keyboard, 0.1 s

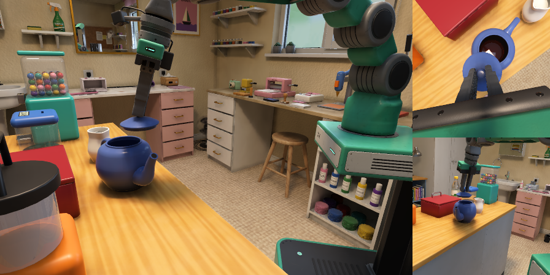R -147 115 537, -26 96 -4, -14 0 99, 18. Camera 319, 1 32 95, 100 -2 0

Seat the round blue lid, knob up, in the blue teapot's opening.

> a13 f2 w9 x18
